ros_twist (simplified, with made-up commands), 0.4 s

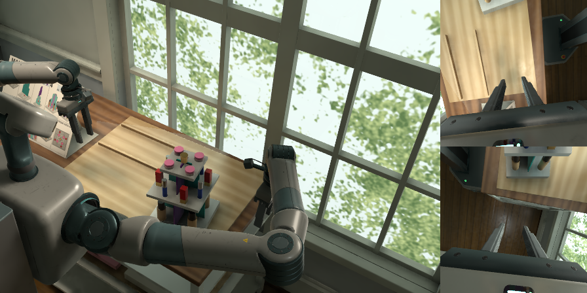R 494 -479 208, 0 10 -99, 100 0 0, 51. L 500 248 205, 0 -13 -99, -100 0 0, 45. Base. Camera -517 -853 1372, 68 36 -64, 50 -86 5

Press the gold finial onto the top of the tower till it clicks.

right_twist: {linear: {x: 0.000, y: 0.001, z: 0.001}, angular: {x: 0.00, y: 0.00, z: 0.00}}
right_gripper: {position: 0.051}
left_twist: {linear: {x: -0.009, y: 0.186, z: -0.095}, angular: {x: 0.04, y: 0.00, z: 0.00}}
left_gripper: {position: 0.045}
cmd_vel: {linear: {x: 0.000, y: 0.000}, angular: {z: 0.000}}
